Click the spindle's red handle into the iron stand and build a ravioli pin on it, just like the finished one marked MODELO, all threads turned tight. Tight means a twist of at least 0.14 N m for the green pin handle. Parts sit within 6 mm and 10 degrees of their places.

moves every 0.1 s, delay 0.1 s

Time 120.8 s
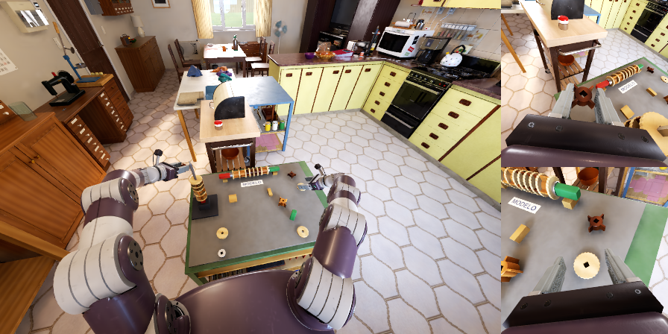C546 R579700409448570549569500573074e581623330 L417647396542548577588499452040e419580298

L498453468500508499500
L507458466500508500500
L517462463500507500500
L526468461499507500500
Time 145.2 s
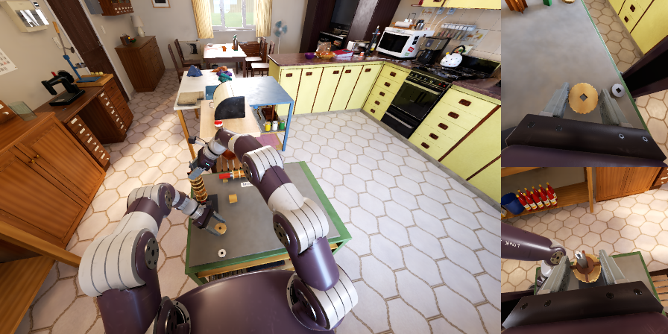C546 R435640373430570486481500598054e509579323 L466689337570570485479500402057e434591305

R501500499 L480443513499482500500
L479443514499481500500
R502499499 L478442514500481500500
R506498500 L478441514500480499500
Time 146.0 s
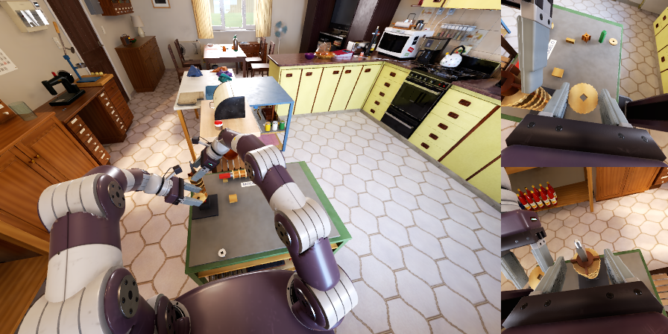C546 R441639374430570486481500598071e513576324 L447641350568569525535499406057e432561283

R543505504500499500500 L479448526500474500500
R547513503500498500500 L481455526500475500500
R548519502500498500500 L485465522501478500500
R549524501500498500500 L489475517501483500500
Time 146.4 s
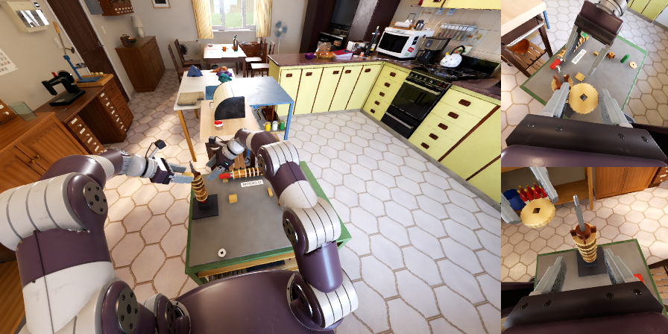C546 R458643376430569485479499598071e522575326 L438621361555569547566498425057e434554276

R551528501500498499500 L493483511501489500500
R550529501500497499500 L497491505500495500500
R550529500
R551529500499498500500
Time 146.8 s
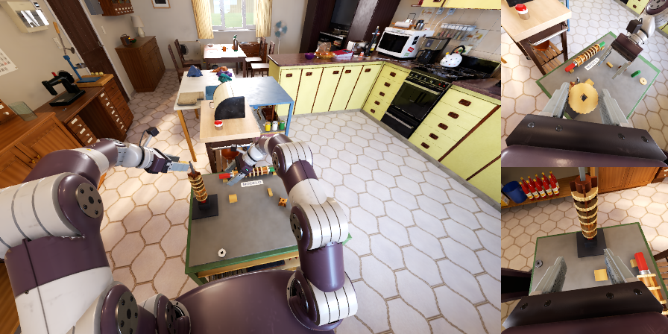C546 R479654377430569483476499597071e532579329 L436615365548569554576498435057e435552275

R550529500500498499500
R550529500500497499500
R550528501
R550528501500498500500
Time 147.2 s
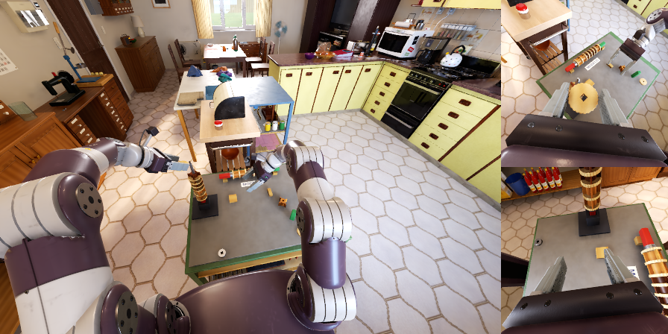C546 R500667377431569481473500596071e543587334 L436615365548569554576498435057e435552275

R550529501500498500500
R550529500500497499500
R549529500
R548528501500498499500
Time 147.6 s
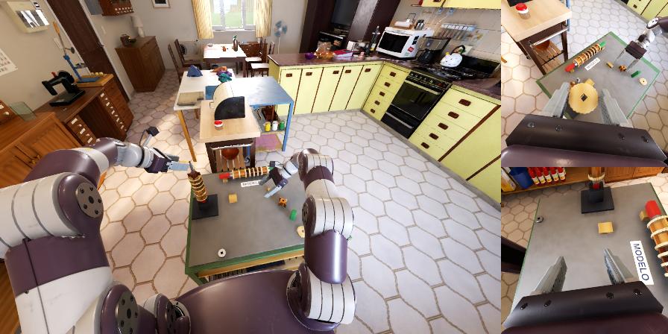C546 R521679378431569478470500595071e555599337 L436615365548569554576498435057e435552275

R547527501501498499500
R542524500501498499500
R533519500
R524514500500499499500
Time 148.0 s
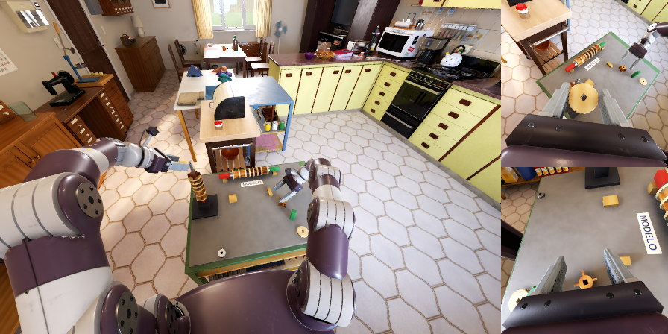C546 R540690378432569476467500594071e565612338 L436615365548569554576498435057e435552275

R515509500
R507504500
hold
hold
